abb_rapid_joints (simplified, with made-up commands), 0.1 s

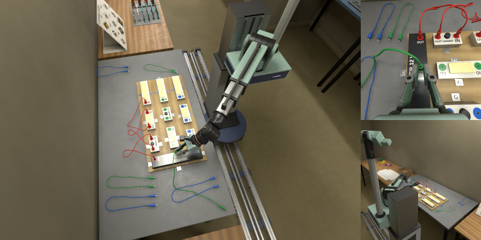R joints 44 81 76 75 -40 -53 63, 481 -582 86, -1 -71 -70, -100 1 0, 12. Torso joints 705. Base. Camera 881 -663 1096, -50 12 -86, 22 98 0
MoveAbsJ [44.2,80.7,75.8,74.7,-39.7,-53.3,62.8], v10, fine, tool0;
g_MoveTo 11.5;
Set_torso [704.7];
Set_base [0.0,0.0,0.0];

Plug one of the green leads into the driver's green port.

MoveAbsJ [44.6,80.7,77.7,76.6,-39.7,-53.0,62.5], v80, fine, tool0;
g_MoveTo 0.0;
